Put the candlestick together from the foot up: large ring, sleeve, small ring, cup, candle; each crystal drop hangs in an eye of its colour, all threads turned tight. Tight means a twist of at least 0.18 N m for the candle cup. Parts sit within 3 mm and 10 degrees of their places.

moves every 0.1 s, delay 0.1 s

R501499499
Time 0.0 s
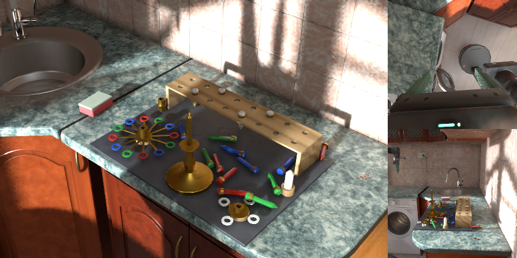C537 R316670517500600500592500462110e366593441

B502497500
B506489500
B511478500
B517467500
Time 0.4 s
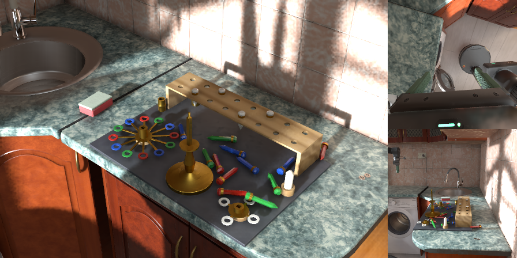C537 R321670517500600500592500462110e372593441

B522458500
R502500501 B526451500
B528446500
B529444500
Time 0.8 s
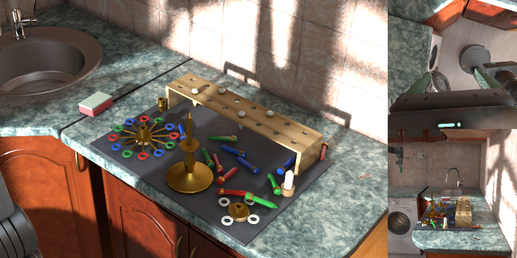C537 R344670519500600500592500462110e395593444

B529444500
B528445500
B526449500
B523456500
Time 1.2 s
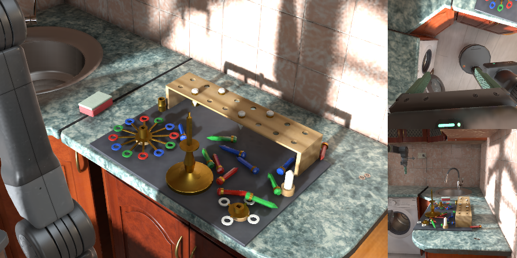C537 R371670522500600500592500462110e421593446

B519464500
B514474500
B508485500
hold
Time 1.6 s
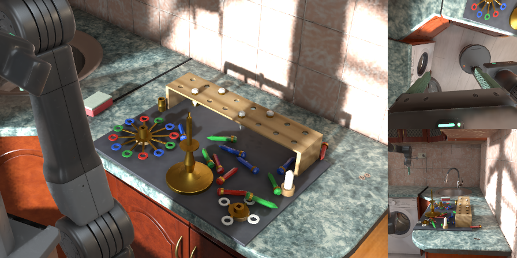C537 R386670523500600500592500462110e435593447

hold
hold
hold
hold
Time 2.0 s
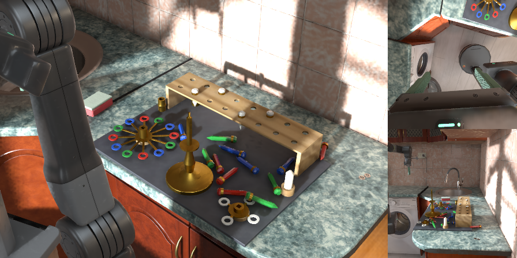C537 R384670523500600500592500462110e435593447

R513502496500500500460
R525505492500500500460
R538507488500500500460
R546509486
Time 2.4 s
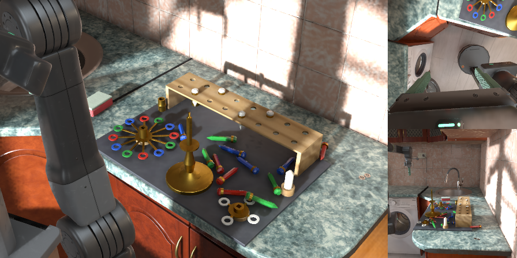C537 R396673519500600500592500462102e440592443

R550510484
R550510484500500500460
R550510484500500500460
R550510484500500499478
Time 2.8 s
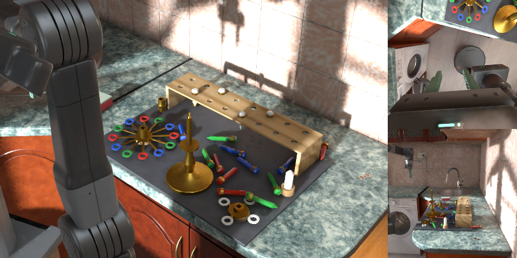C537 R415677513499600500592501462031e450591432

R551511484500500499500
R550511485
R550511486500498500500
R550513487500496499500
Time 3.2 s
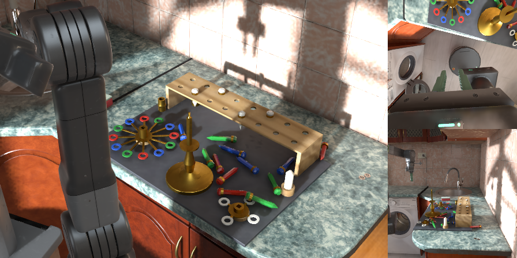C537 R437682507499600500593501463029e454592421

R550516489500491499500
R549518491500486499500
R548521495501481499500
R547523498501476499500
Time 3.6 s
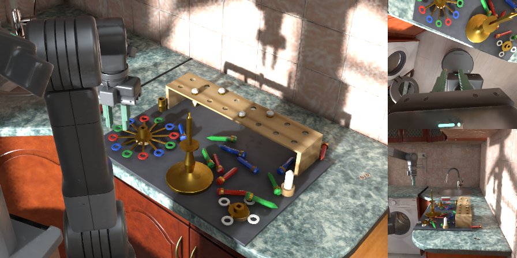C537 R458690503499600501598501482029e451592419

R547526501501471499500
R546528502501468499500
R545529503501466499500
R545529503501465499500
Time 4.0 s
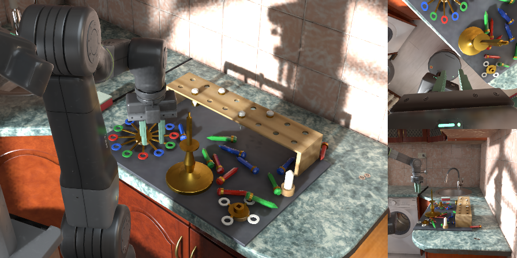C537 R478702503498600502596501528029e450591431

R545529504501465499500
R545529504501465500500
R544530503501465500500
R545530503501465500500
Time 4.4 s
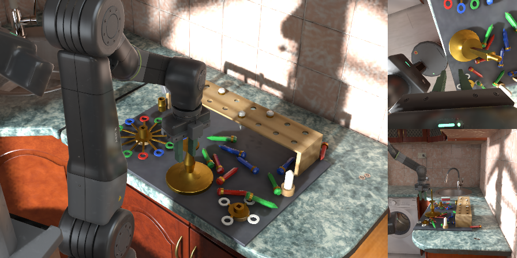C537 R497714504496600502570501572029e458593449

R545529503501465500500
R544529503501465500500
R543530503501466500500
R540530503501469500500
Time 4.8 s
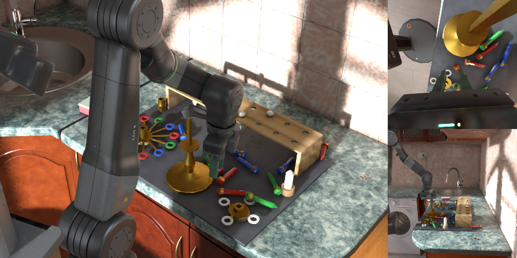C537 R516727505494600501525500597029e473599465

R527528502500479500500
R512524501500489500500
R503514500500495499500
hold
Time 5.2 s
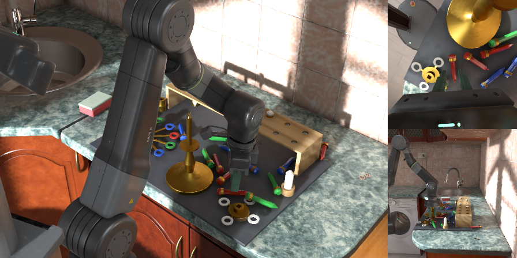C537 R524737505494600500504500600029e482605473

hold
hold
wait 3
R498499499
hold
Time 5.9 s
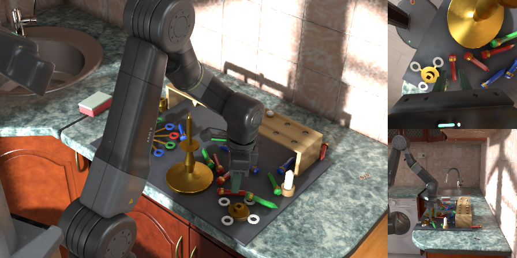C537 R524737505494600500503500600029e482605473

hold
hold
R499507500
R498515500500501500500
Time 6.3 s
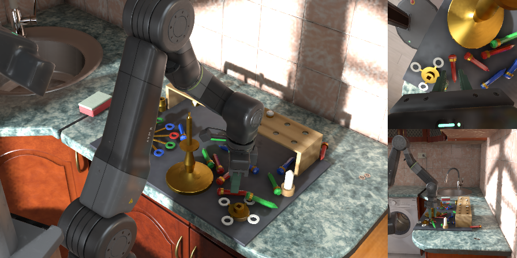C537 R524738505494600500504500600029e482605474

R497518500
R497515499
R498509499501500500500
R499504499501500500470
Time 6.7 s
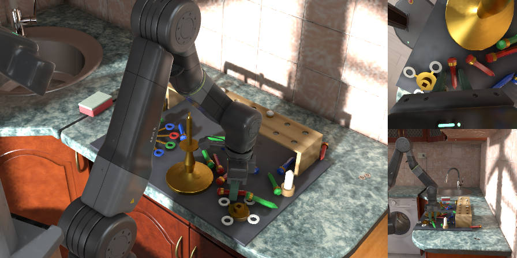C537 R523745505494600500504500600029e485608478

R499501499
hold
hold
hold
hold
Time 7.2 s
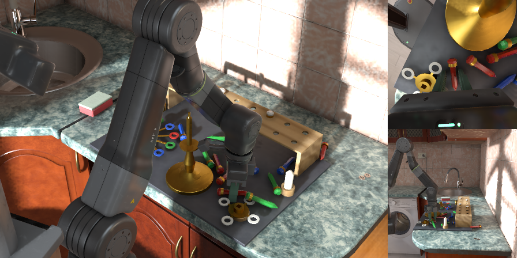C537 R523745505494600501504499600029e485608478

hold
hold
R499498500
R500488500500503500500
R501477500500509500500
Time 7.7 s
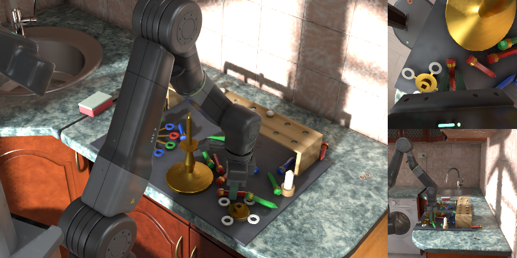C537 R523745506494600501505500600012e484607477

R503474500500523500500
R505476501500537500500
R506482502500544501500
R506487502500545501500
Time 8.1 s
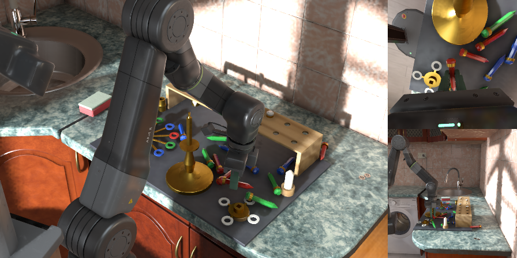C537 R525734506495600503545499589012e481603470

R507492501500546500500
R507495501499546500500
R506497502499545500500
R506500502500545500500
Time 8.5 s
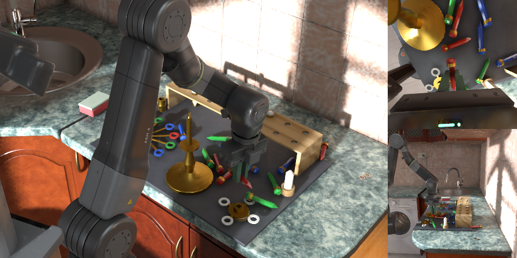C537 R528731507497600505591501541012e480602469

R506503501500545500500
R506505500500546500500
R506507501500546500500
R506508501500545500500
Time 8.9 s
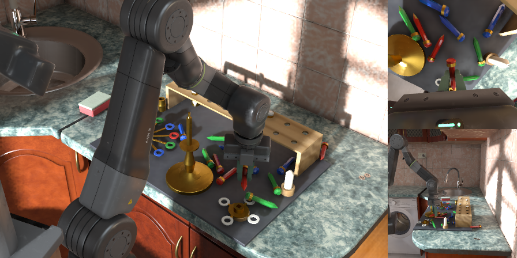C537 R531733508501600506596501473012e482604471

R506510501500545500500
R505513500500544500500
R504515500500535499500
R502515500500523500500
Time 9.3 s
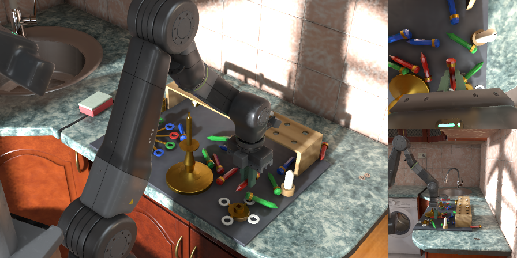C537 R534739508505600503556500417012e485607475

R500509500500512500500
hold
R499499499
hold
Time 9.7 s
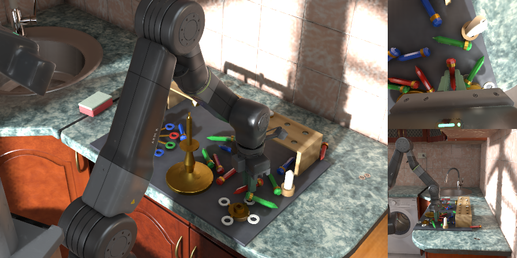C537 R534742508505600503547500412012e486608477

hold
R500502500501501499500
R500506501501502499500
R500507501
R500506500500501499511
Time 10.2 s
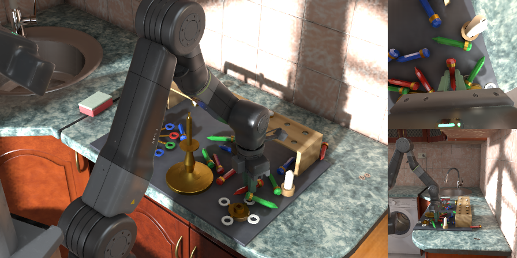C537 R535744509506600504546501411012e487609478

hold
R499501499
hold
hold
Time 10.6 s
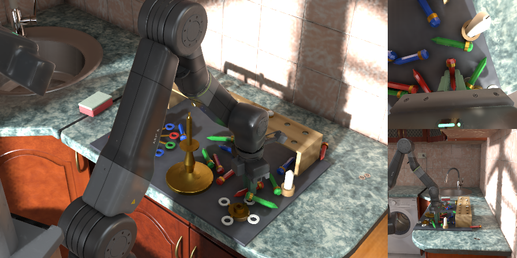C537 R535745509507600504545500411023e488610479

hold
hold
hold
R499488500
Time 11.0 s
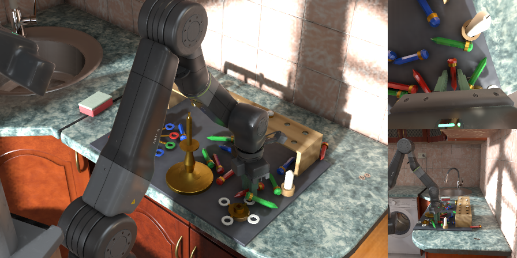C537 R535745509507600503545500411023e488610479

R498476502500499501506
R492472513499492502500
R486476526497484504500
R481484537496479505500
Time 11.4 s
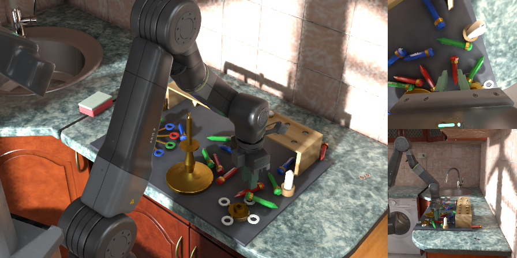C537 R533736513504600503552500415029e482606476

R480492539496478506500
R484504528497483504500
R491513514498490502500
R496510505499496501500
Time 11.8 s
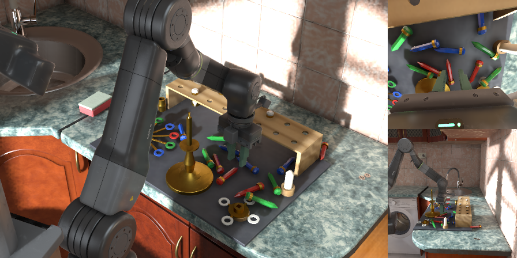C537 R526735527498600497574500432029e481610484

hold
R499500499
hold
R500501499
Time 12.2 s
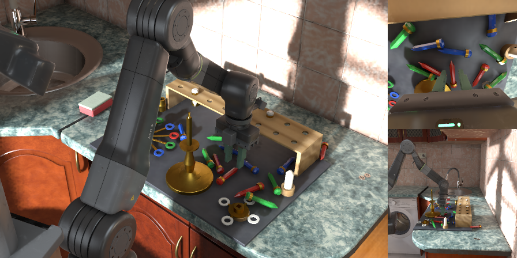C537 R525737527497600496575500434029e482611485

R500507499
R499515499
R499518499
R499515499
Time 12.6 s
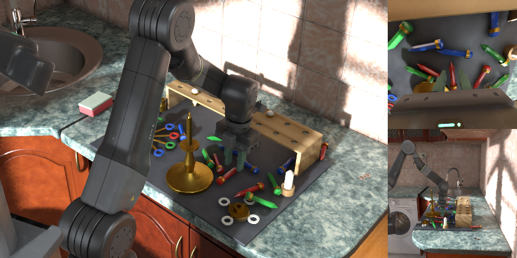C537 R525742527497600496575500434029e483613488

R499509499
R499504499500499500470
hold
hold
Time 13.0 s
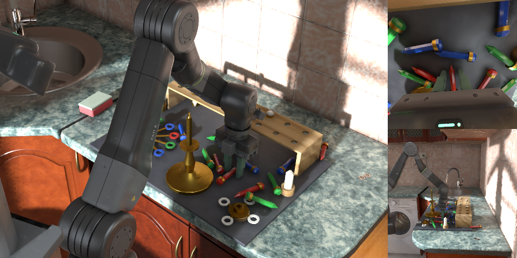C537 R525745527497600496575500434029e484615490

hold
hold
hold
R500497500
